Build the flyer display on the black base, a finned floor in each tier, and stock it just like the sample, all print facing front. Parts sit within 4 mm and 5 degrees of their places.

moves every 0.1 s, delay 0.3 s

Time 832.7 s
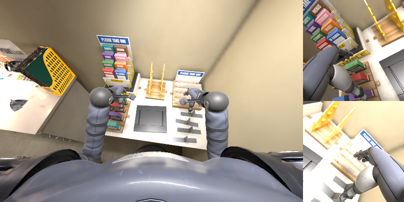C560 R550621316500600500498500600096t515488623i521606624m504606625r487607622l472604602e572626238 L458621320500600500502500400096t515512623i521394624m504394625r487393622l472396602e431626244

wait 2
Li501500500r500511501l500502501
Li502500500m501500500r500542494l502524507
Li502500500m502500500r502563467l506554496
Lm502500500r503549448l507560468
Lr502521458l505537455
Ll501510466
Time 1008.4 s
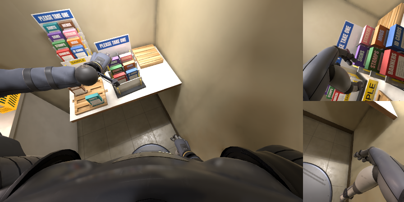C560 R534668262489599494491505599096t515488623i521606624m504606625r487607622l472604602e573593171 L434596357464579550464537415054t515488625i524419625m506419625r490459565l478461559e372545278

R500500500 L481521476500514511500
L481521476499514511500t500505500i500495500m500495500
L480521477499515511500
L480521477500515511500t500505500i500495500m500495500
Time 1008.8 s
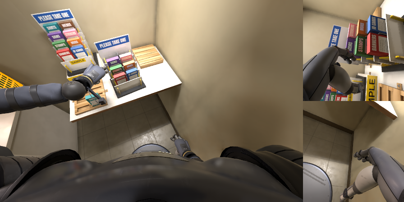C560 R534668262489599494491505599096t515488623i521606624m504606625r487607622l472604602e573593171 L426604347463573558440529426064t515493625i524414625m506414625r490459565l478461559e365547261

L480520477500515511500t500504500i500496500m500496500
L481521477499514511500t500505500i500495500m500495500
L481521479499514511500
L483522485500512509500
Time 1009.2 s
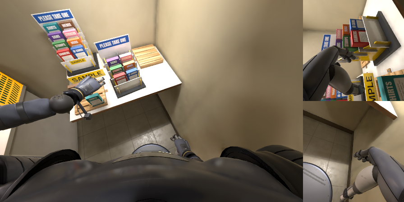C560 R534668262489599494491505599096t515488623i521606624m504606625r487607622l472604602e573593171 L419612338465568565423518439073t515497625i524409626m506409625r490459565l478461559e361548244

L486523493500508506500m500501500
L491522501499504503500t500495500i500502500m500503500
L496519507t500498500m500502500
L499511506500500500500t500496500i500502500m500502500
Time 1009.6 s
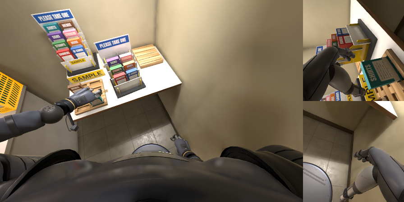C560 R534668262489599494491505599096t515488623i521606624m504606625r487607622l472604602e573593172 L410622329469562572409503459085t515503625i524403626m506404625r490459565l478461559e360548233

Lt500501500m500499500
Lm500499500
hold
Lt500497500i500503500m500505500
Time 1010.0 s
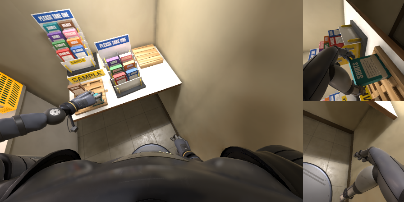C560 R534668262489599494491505599096t515488623i521606624m504606625r487607622l472604602e573593171 L407630330470561573408500462079t515500625i524405626m506406625r490459565l478461559e360549238

L499500502t500496500i500504500
L499501502i500504500m500505500
L500500501t500496500i500504500m500505500
L500499500t500499500i500504500m501500500
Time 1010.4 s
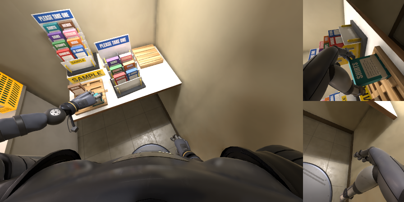C560 R534668262489599494491505599096t515488623i521606624m504606625r487607622l472604602e573593171 L407630330470561573408500462079t515500625i524407626m506406625r490459565l478461559e360549238

Li500501500m500501500
Lt500493500i499502500m500503500r500500499l501500499
Lt500486500i499505500m499507499r500500497l501500497
L500498500t500485500i499506500
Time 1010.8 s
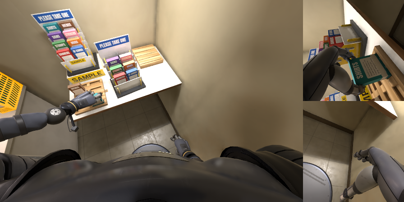C560 R534668262489599494491505599096t515488623i521606624m504606625r487607622l472604602e573593171 L407630330470561573408500462072t515497625i524411625m506411625r490459565l478461559e360549238

L501490501t500485500i500508500m500509499r500500497l501500497
L502479503r500500497
L505470509l500500498
L510465515500499500500r500500497l500500498
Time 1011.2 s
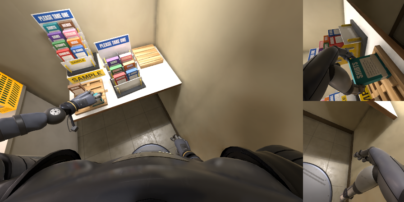C560 R534668262489599494491505599096t515488623i521606624m504606625r487607622l472604602e573593171 L407630330470561573408500462070t515496625i523411625m506411625r490459563l479461557e360549238

L513462520
L514460522500499500500r500499497l500499498
L514458523500499500500
L514457523
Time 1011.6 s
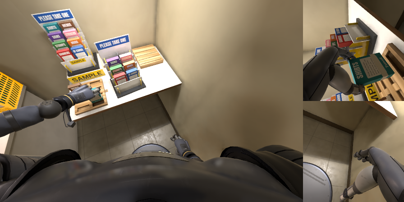C560 R534668262489599494491505599096t515488623i521606624m504606625r487607622l472604602e573593172 L408620333470561573408500461069t515496625i524412625m507412625r490460560l479461555e360548235

L515456522500499500500t499484499r500499499l500499499
L515456523
L514457523500499500500
L514457524r499499499l500499499
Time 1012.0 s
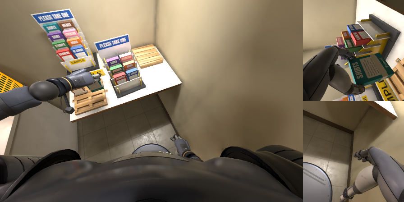C560 R534668262489599494491505599096t515488623i521606624m504606625r487607622l472604602e573593171 L415600344468561572408500460069t515496625i524412625m507412625r490459557l479460552e360547241

L514456524500499500500
L514456524500498500500
L518466528
L522481536501498500500
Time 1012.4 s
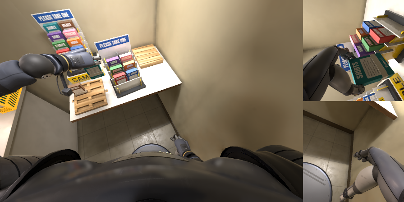C560 R534668262489599494491505599096t515488623i521606624m504606625r487607622l472604602e573593171 L421582354467561572409500459069t515496624i524412625m507412625r490458556l478458551e362544251

L524493540501498500500
L524500540500498500500
L519502532
L514501523501499500500
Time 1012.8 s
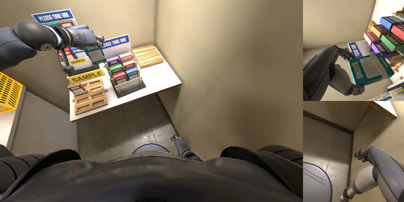C560 R534668262489599494491505599096t515488623i521606624m504606625r487607622l472604602e573593172 L428567367466562571410500456069t515496624i524412625m507412625r490457556l478458551e367540268

L507500512
hold
L500500500
hold
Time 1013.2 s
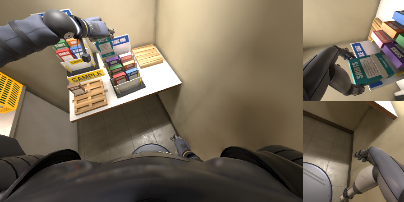C560 R534668262489599494491505599096t515488623i521606624m504606625r487607622l472604602e573593171 L436568380464562570411500454069t515496624i524412625m507412625r490457556l478458551e375539282

hold
L499503502
L498508504501500501500
L498513504
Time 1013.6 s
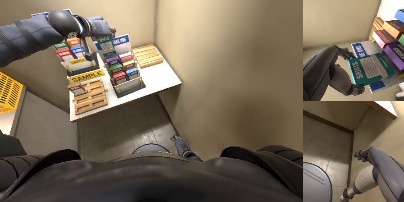C560 R534668262489599494491505599096t515488623i521606624m504606625r487607622l472604602e573593171 L438568383464561570411500454069t515496624i524412625m507412625r490457556l478458551e376539283

L499516502501500500500
L500518501
L500518500
L500520500
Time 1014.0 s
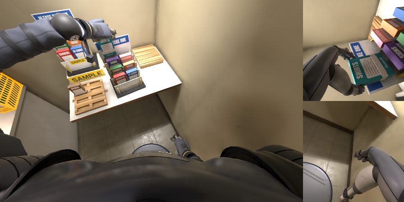C560 R534668262489599494491505599096t515488623i521606624m504606625r487607622l472604602e573593171 L437571384463560571411500454069t515496624i524412625m507412625r490457556l478458551e376540284

L499523500
L500522500
L500519500
L500514500
